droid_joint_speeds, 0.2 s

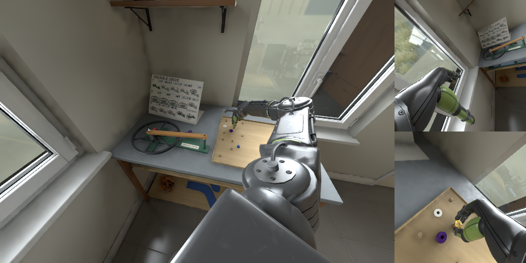R joints 61 86 -94 59 75 -30 47, 361 -763 43, -1 -2 -100, 58 -81 1, 16, tips 16 32 125, 24 63 125, 6 63 125, -10 41 57, -22 41 52. L joints 115 84 -30 130 -54 102 -142, 206 269 500, 24 -11 -97, -87 43 -26, 96, tips 15 12 123, 21 -106 124, 4 -106 125, -13 -107 122, -28 -104 102. Torso joints 401. Base. Head -48 42. Camera 76 -64 617, 50 -55 -67, -74 -67 0

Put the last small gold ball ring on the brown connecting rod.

[0.26, 0.27, 0.29, 0.35, -0.17, -0.48, -0.11, 0.99, 0.000, 0.000, 0.000, 0.000, 0.000, 0.000, 0.000, 0.000, 0.000, -0.002, 0.004, -0.005, 0.000, 0.000, 0.000, 0.00, 0.00, 0.00, 0.00, 0.00, 0.00, 0.00, 0.00, 0.000, 0.000, 0.000, 0.000, 0.000, 0.000, 0.000, 0.000, 0.000, 0.000, 0.000, 0.000, 0.000, 0.000, 0.000, 0.000, 0.000, 0.000, 0.00, 0.00, 0.00]
